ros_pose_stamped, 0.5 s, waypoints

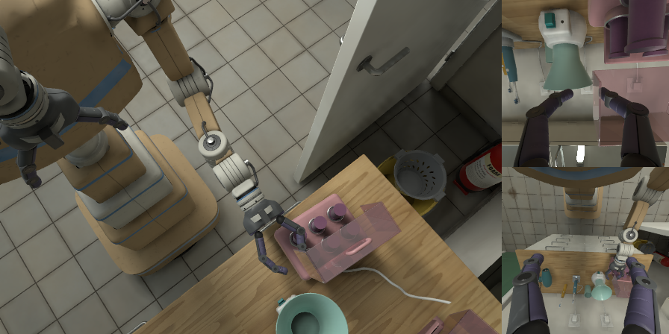R 281 44 644, 0 0 -100, 0 100 0, 126, tips 0 -74 146, 0 74 147. L 596 238 306, 98 -4 -21, 5 100 1, 37, tips 0 27 146, 0 -27 147. Camera 596 122 1193, -24 19 -95, 61 79 0
right_pose: {position: {x: 0.2806, y: 0.0438, z: 0.6444}, orientation: {x: 0.000, y: -1.000, z: 0.001, w: 0.002}}
right_gripper: {position: 0.1261}
right_thumb: {thumb_x: 0.0000, thumb_y: -0.0744, thumb_z: 0.1461}
right_index: {index_x: 0.0000, index_y: 0.0736, index_z: 0.1467}
left_pose: {position: {x: 0.5962, y: 0.2383, z: 0.3065}, orientation: {x: 0.022, y: 0.778, z: -0.009, w: 0.628}}
left_gripper: {position: 0.0374}
left_thumb: {thumb_x: 0.0000, thumb_y: 0.0272, thumb_z: 0.1464}
left_index: {index_x: 0.0000, index_y: -0.0268, index_z: 0.1468}

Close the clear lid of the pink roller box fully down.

right_pose: {position: {x: 0.2887, y: 0.0461, z: 0.6381}, orientation: {x: -0.002, y: -0.999, z: -0.035, w: 0.026}}
right_gripper: {position: 0.1083}
right_thumb: {thumb_x: 0.0000, thumb_y: -0.0622, thumb_z: 0.1462}
right_index: {index_x: 0.0000, index_y: 0.0614, index_z: 0.1469}
left_pose: {position: {x: 0.5828, y: 0.2387, z: 0.3100}, orientation: {x: 0.023, y: 0.778, z: -0.010, w: 0.628}}
left_gripper: {position: 0.0336}
left_thumb: {thumb_x: 0.0000, thumb_y: 0.0242, thumb_z: 0.1449}
left_index: {index_x: 0.0000, index_y: -0.0267, index_z: 0.1467}
